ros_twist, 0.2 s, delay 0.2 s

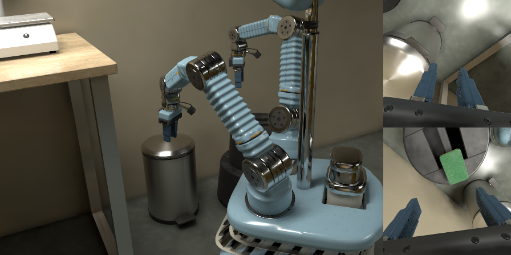R 328 -501 593, 0 0 -100, -16 99 0, 94. L 502 -68 486, 12 -5 -99, 17 99 -3, 35. Camera -147 1288 1131, 35 -86 -38, -93 -35 -6

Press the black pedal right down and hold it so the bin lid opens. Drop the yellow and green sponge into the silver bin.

right_twist: {linear: {x: -0.080, y: 0.016, z: -0.129}, angular: {x: 0.00, y: 0.00, z: 0.35}}
right_gripper: {position: 0.094}
left_twist: {linear: {x: -0.029, y: -0.029, z: -0.232}, angular: {x: -0.09, y: -0.25, z: -0.30}}
left_gripper: {position: 0.000}
